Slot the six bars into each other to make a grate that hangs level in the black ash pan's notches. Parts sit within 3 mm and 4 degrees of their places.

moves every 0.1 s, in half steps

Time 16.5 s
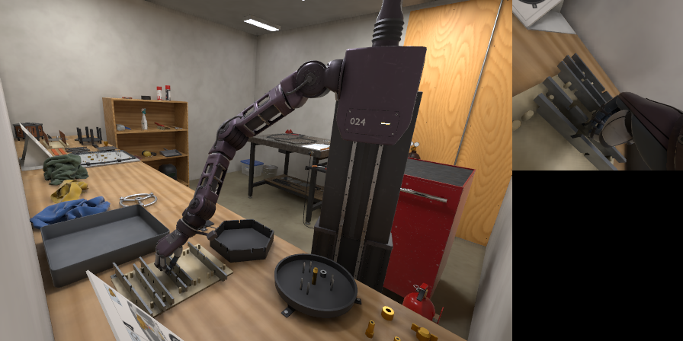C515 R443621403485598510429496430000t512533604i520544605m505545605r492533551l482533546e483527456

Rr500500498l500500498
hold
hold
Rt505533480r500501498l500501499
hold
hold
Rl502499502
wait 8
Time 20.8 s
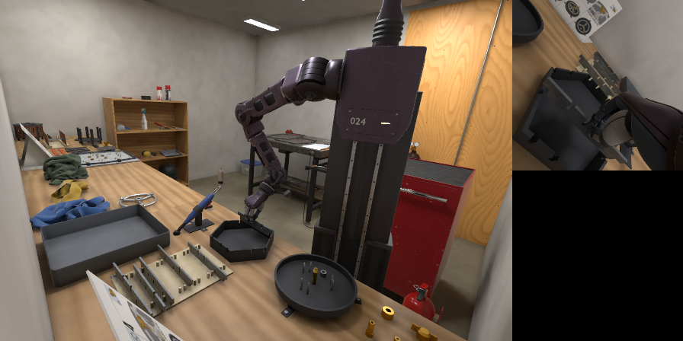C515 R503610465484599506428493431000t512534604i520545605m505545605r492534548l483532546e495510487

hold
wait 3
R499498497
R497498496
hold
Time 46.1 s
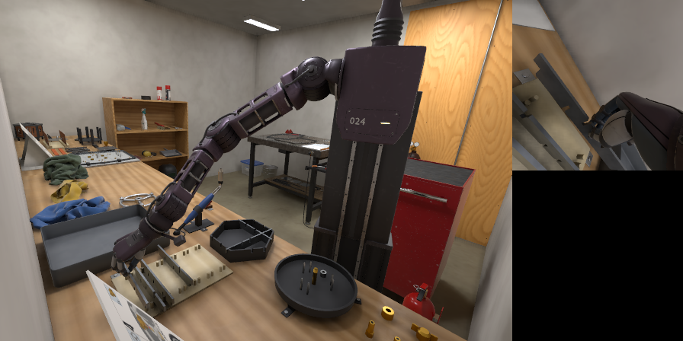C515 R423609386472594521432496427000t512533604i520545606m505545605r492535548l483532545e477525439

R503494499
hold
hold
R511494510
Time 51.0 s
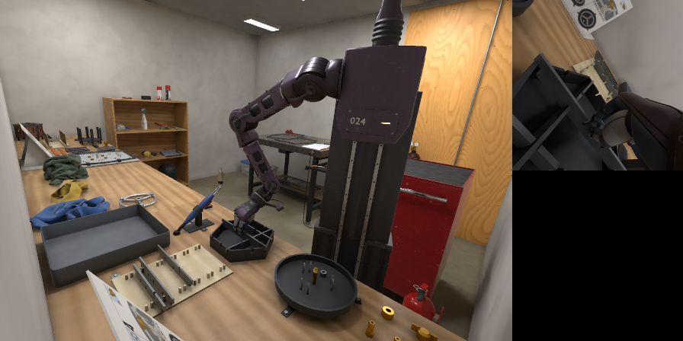C515 R493615454473596513431490428000t512533604i520545606m505545605r492535548l483532545e491517479

R501510498
R504510497
R502506496
hold
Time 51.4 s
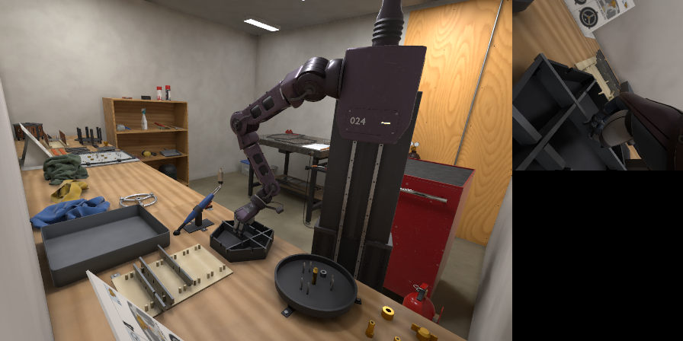C515 R493618454473596513431490428000t512533604i520545606m505545605r492535548l483532545e492519479

hold
R501498498
hold
R501500498t503520491i498490495m499490494
Rt500502500i500499500m500499500
Rt500498500i500502500m501502500
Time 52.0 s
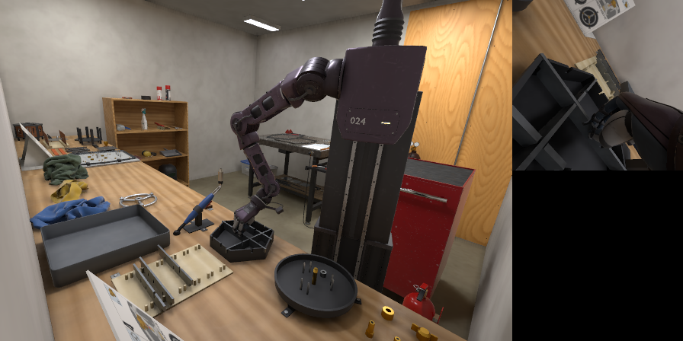C515 R493618454473596513431490428000t512533604i520545606m503545605r492535548l483532545e492519479

Rt500496500i500504500m501504500
Rm501503499
Ri499502500m500502500
Ri499502500r500500501l500500501
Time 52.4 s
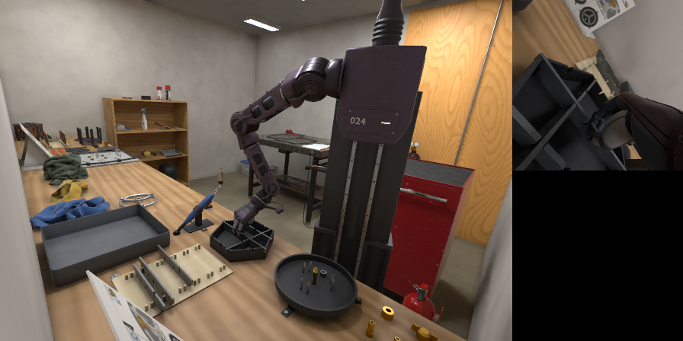C515 R493618454473596513431490428007t512529604i520549606m504548605r492535548l483532545e492519479

Rm500501500r500500503
Rm501501500r500499503l500501503
Rr500499505
Rl500500502
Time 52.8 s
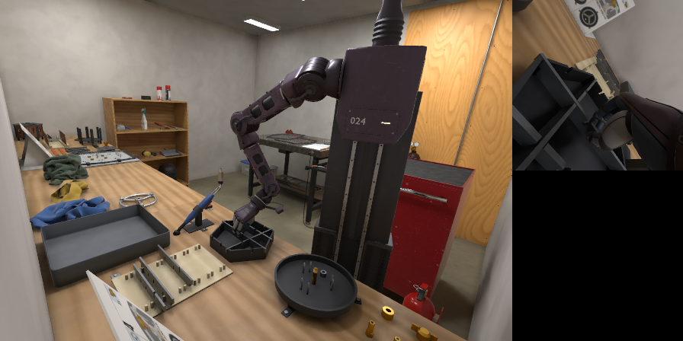C515 R493618454473596513431490428008t512529604i519550606m505550605r492533552l482532548e492519479

Rr500500503l500500501
Rl500500501
R502498496r500500502
R501484498
R499468497l500501501
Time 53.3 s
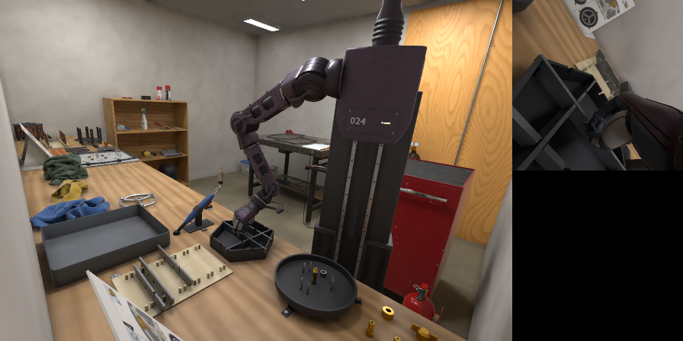C515 R493617454473596513431490428009t512529604i519550606m506550605r492533555l482532549e492518479

R480452482496500498500
R457444464494500495500
R423456437491500491500
R400480417488500488500
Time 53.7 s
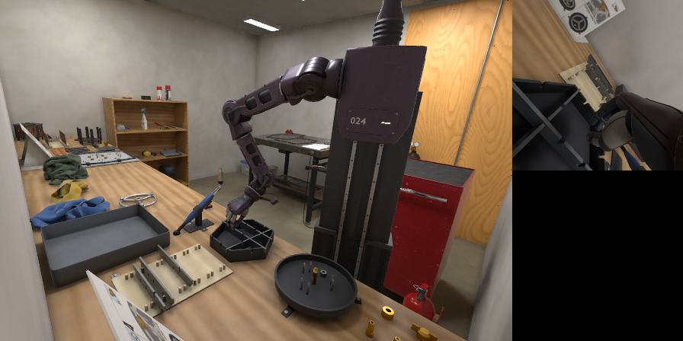C515 R485608448476597509431490429009t512529604i519550606m506550605r492533556l482533550e483508475

R385496406484500486500
R383498405485500484500
R383498405485500484500
R385500406484500486500
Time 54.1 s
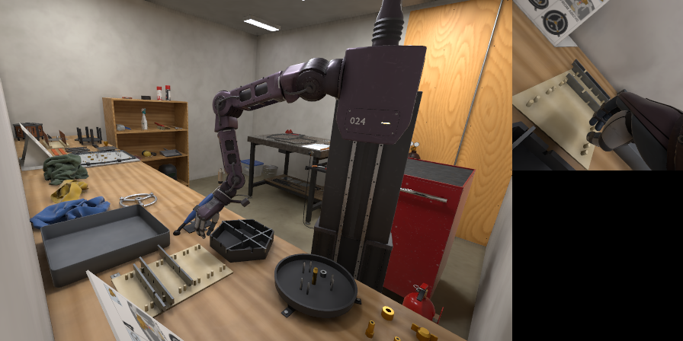C515 R462608430486599499430490430009t512529604i519550606m506550605r492533556l482533550e477504469

R395512413487500490500
R411524425491500491500
R439528447
R461526466
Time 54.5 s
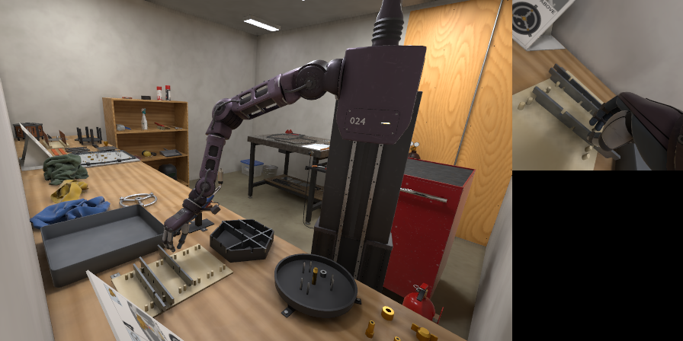C515 R444611415493599492429490430009t512529604i519550606m506550605r492533556l482533550e478513465

R484516483
hold
hold
hold
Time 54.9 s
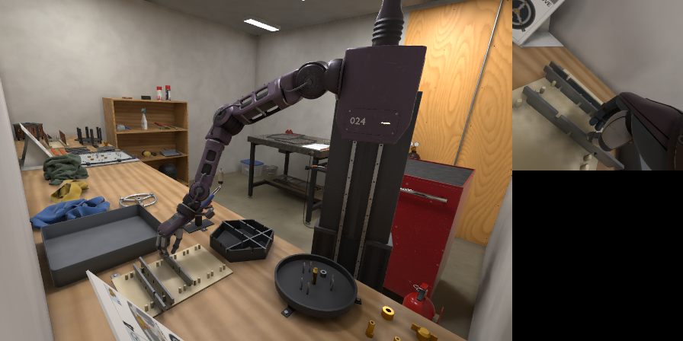C515 R441614413493599492429489430009t512529604i519550606m506550605r492533556l482533550e479516463

hold
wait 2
R504498500
hold
hold
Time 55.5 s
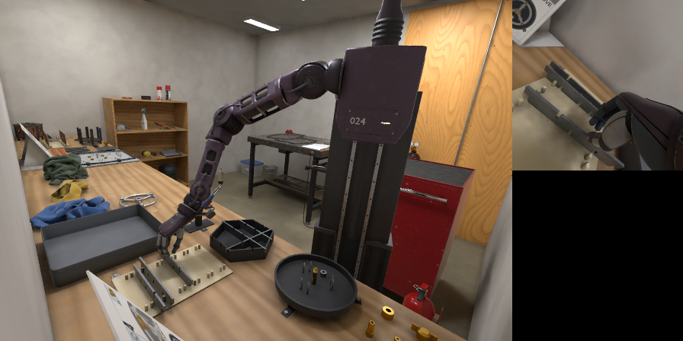C515 R442613413492599492429489430009t512529604i519550606m506550605r492533556l482533550e479516463

hold
R502506496e500506496
R502512496e503514493
R504522497e511526494
R503528499e518534495
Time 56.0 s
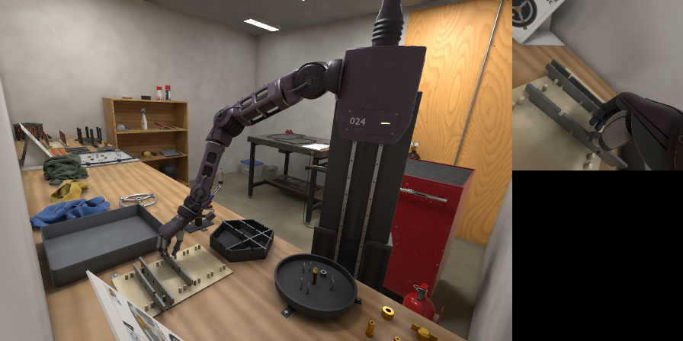C515 R442616413493599492429489430009t512529604i519550606m506550605r492533556l482533550e480518462

R503526499e518532495
R503518499e515524496
R503508499e509514500
R503504499e504508500
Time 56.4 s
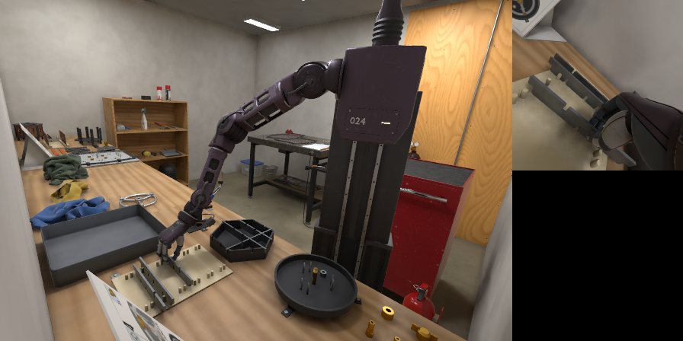C515 R442620413493599492429489430009t512529604i519550606m506550605r492533556l482533550e483523462

Re500502500
hold
hold
Rt500505500i501494500m500495500
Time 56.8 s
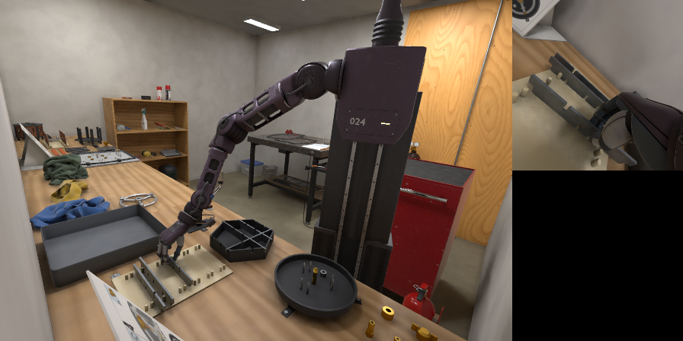C515 R442620414492599492429489430008t512529604i519550606m506550605r492533556l482533550e483523462

hold
Ri500494500m500495500
Rt500501499i499497499m500499499
Rt502514494i498492496m499493496r500501499l500500499
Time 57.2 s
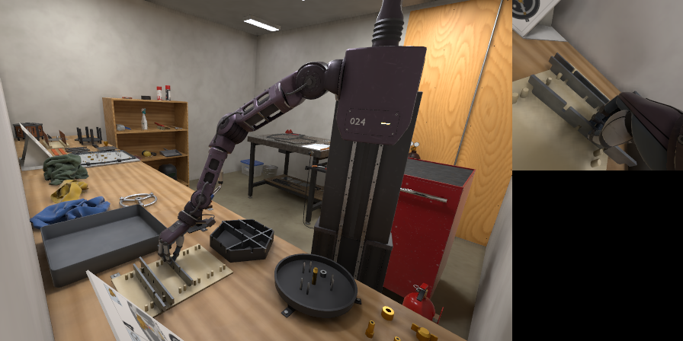C515 R442620413492599492429489430002t512531605i520545606m506546605r492533556l482533550e483523462

Rt504527486i497487493m499488492r500500497l500500498
Rt506535479i496483491m498484490l501500498
Rt505533481l501500498
Rm496485491r500500498l501500498
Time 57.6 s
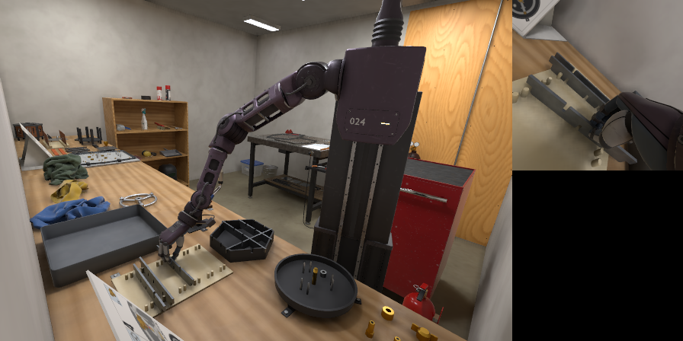C515 R442620413493599492429489430000t512534604i519545605m506545605r492533553l483533548e483523462

Rr500500498l500500498
Rr500500498l500500498
Rr500500498l500500498
hold
Rr499500498l500500498
hold
R502496496
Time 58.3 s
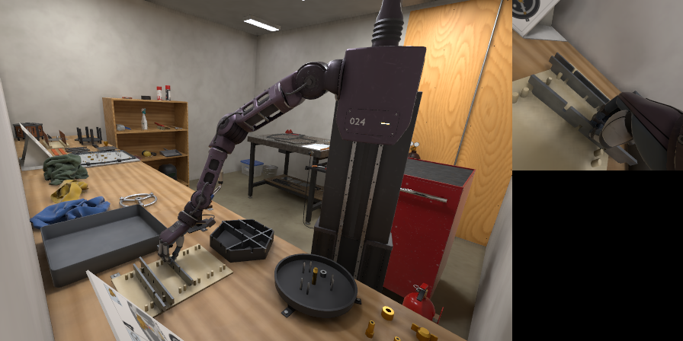C515 R442620413493599492429489430000t512534604i519545605m506545605r492533549l482533544e483523462

R502494496r500501499l500501499
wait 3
Rr500501499l502498502
hold
Rl501498502
hold
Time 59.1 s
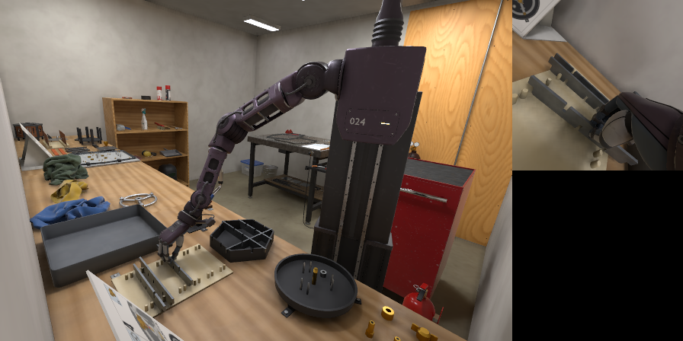C515 R442620413492599492429489430000t512534604i519545605m506545605r492535547l483532545e482523462

hold
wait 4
R501478498
R501456498
R501440498
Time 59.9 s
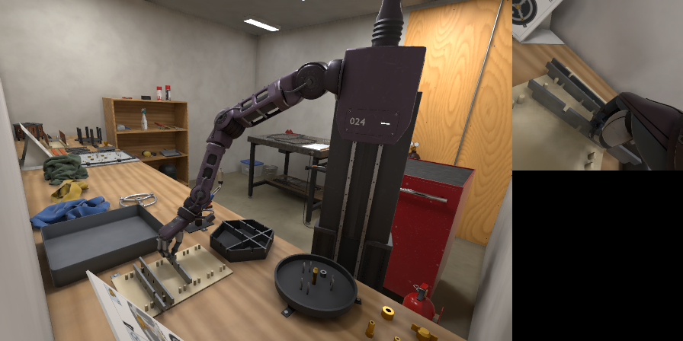C515 R442615413492599493429489430000t512534604i519545605m506545605r492535547l483532545e480519462

R504438500
R504456500
hold
hold
